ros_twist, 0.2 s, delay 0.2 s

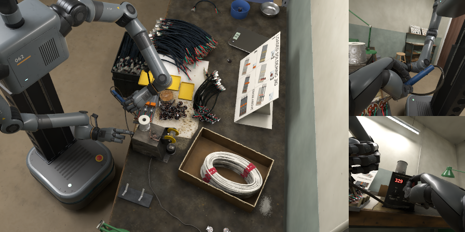R 405 149 789, 68 59 -44, 58 -6 81, 0, tips 35 77 94, 29 110 121, 6 40 64, -13 37 60. L 293 256 849, -64 -39 -67, -34 92 -21, 12, tips 17 -32 123, 25 -61 124, 6 -61 124, -14 -60 121. Base. Camera 1079 -409 2322, -32 44 -84, 76 64 4

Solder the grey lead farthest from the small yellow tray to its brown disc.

right_twist: {linear: {x: 0.000, y: 0.000, z: 0.000}, angular: {x: 0.00, y: 0.00, z: 0.00}}
right_gripper: {position: 0.000}
right_thumb: {thumb_x: 0.000, thumb_y: 0.000, thumb_z: 0.000}
right_index: {index_x: 0.000, index_y: 0.000, index_z: 0.000}
right_middle: {middle_x: 0.000, middle_y: 0.000, middle_z: 0.000}
right_ring: {ring_x: 0.000, ring_y: 0.000, ring_z: 0.000}
left_twist: {linear: {x: -0.002, y: 0.000, z: -0.005}, angular: {x: 0.00, y: 0.00, z: 0.00}}
left_gripper: {position: 0.000}
left_thumb: {thumb_x: 0.000, thumb_y: 0.000, thumb_z: 0.000}
left_index: {index_x: 0.000, index_y: 0.000, index_z: 0.000}
left_middle: {middle_x: 0.000, middle_y: 0.000, middle_z: 0.000}
left_ring: {ring_x: 0.000, ring_y: 0.000, ring_z: 0.000}
cmd_vel: {linear: {x: 0.000, y: 0.000}, angular: {z: 0.00}}
